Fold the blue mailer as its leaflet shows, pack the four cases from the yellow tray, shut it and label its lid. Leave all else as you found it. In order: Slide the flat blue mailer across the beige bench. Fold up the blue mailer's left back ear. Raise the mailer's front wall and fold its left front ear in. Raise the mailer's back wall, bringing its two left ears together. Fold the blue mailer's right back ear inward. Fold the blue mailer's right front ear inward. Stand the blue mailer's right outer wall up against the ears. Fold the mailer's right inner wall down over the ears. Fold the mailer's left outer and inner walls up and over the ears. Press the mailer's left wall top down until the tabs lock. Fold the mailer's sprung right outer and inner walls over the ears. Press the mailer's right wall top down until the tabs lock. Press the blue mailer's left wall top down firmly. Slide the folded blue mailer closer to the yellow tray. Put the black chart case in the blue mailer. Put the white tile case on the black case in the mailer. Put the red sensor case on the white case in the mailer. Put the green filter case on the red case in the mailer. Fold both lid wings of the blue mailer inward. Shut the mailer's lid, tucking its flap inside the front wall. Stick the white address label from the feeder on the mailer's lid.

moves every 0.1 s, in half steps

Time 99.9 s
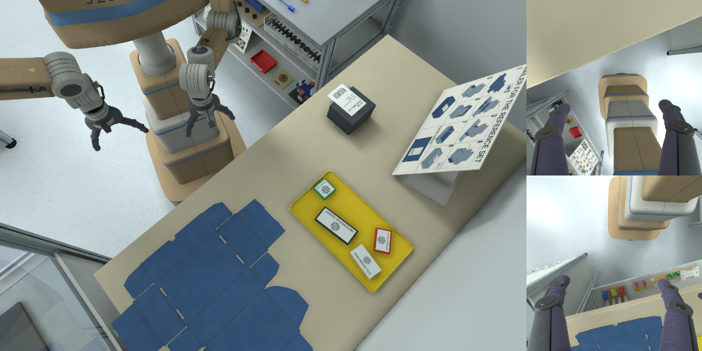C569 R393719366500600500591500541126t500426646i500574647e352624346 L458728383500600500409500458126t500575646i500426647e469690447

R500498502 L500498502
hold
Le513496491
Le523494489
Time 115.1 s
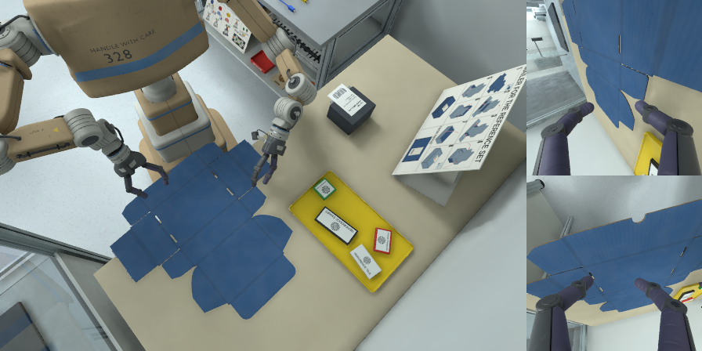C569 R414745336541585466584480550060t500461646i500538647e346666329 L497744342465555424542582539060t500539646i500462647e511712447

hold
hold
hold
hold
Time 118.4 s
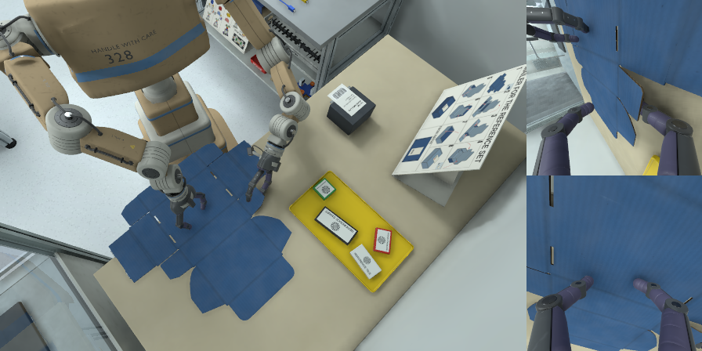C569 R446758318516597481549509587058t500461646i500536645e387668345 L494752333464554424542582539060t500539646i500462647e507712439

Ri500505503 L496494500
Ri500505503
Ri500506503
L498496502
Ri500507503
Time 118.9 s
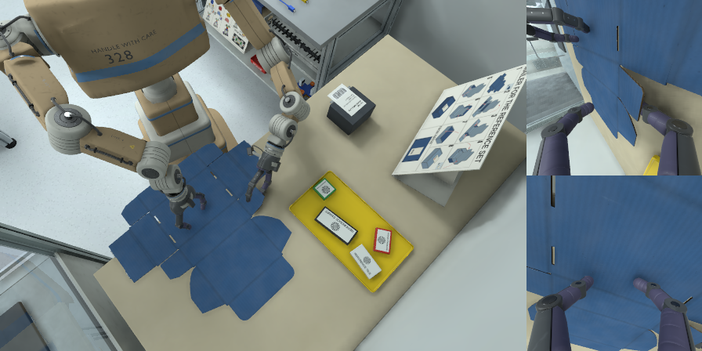C569 R446758317516597481549509587058t500461646i500536646e387668345 L493752333464554424542582539060t500539646i500462647e507712439

L494486497
L483464488
Ri500508502 L473448477502502498500t500498500
L462448467505502493500
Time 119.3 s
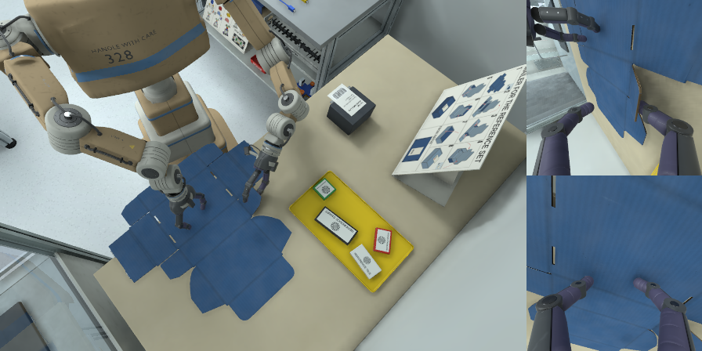C569 R446758317516597481549509587058t500461646i500536647e387668345 L490746330464555425542582539060t500539646i500462647e506710436

L454460460507500489500
R490516503i500508502 L447474455510500487500
Ri500508502 L445492453512500487500
L447510455514500488500
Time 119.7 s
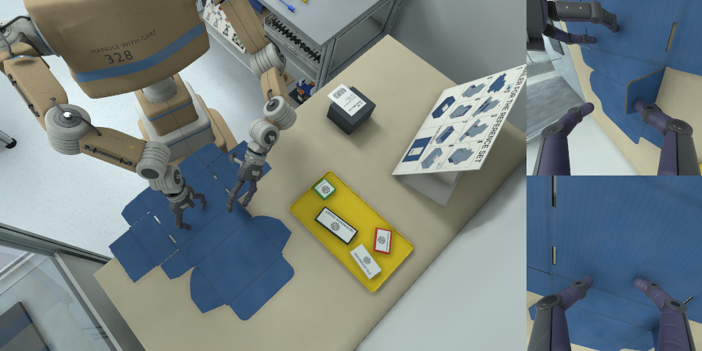C569 R446758317516597481549509587059t500461646i500537646e387668345 L482741322468562428548576544060t500539646i500462647e501704424

Ri500509502 L451524458514500486500
L456538465512498485500
L467542474509498489500
L480538486505500493500
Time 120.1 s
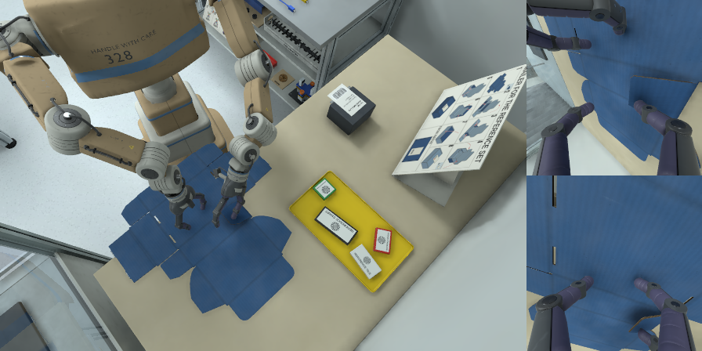C569 R446758317516597482549509587059t500461646i500538646e387668345 L471749312475572435556565551058t500537646i500462647e491698413

Ri500509502 L489514509502500500500
L493464543499504508500t500501500
L491432575496508514500
L479440596496508518500
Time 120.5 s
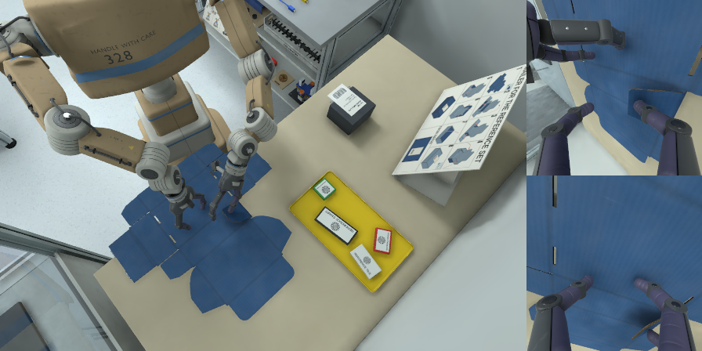C569 R446758317516597482549508587060t500461646i500538646e387668345 L469746317472571436555567550058t500537646i500462647e495703419

L459460608493508521500t500501500
Ri500509502 L443488606493510521500
L433506607491510523500
L429512608491510523500
